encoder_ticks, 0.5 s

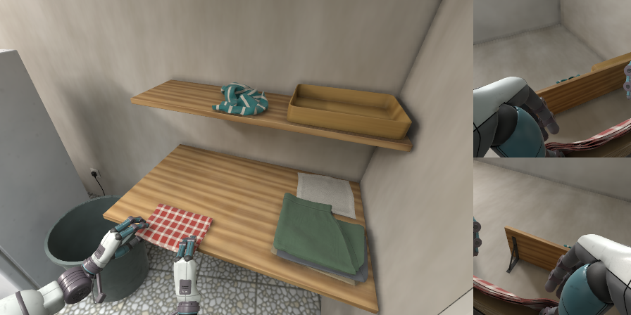R joints 10 16 -18 95 9 34 3, 631 -100 802, 91 34 -23, 21 8 97, 25, tips 22 34 153, 30 79 155, 6 79 154. L joints 11 18 -20 94 11 34 3, 633 95 803, 90 -36 -22, -20 8 -98, 25, tips 21 -33 153, 30 -79 154, 6 -79 155. Torso joints 502. Base. Camera 246 -393 1504, 78 26 -57, 33 -94 2
2160,2232,1847,3130,2152,2431,2087,25,22,34,153,30,79,155,6,79,154,2174,2249,1825,3122,2171,2440,2081,25,21,-33,153,30,-79,154,6,-79,155,502,0,0,2048

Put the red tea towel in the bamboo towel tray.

2159,2231,1846,3122,2151,2439,2087,9,21,42,153,30,71,155,6,71,154,2174,2249,1824,3113,2170,2449,2082,10,22,-42,153,30,-71,154,6,-71,155,502,0,0,2048
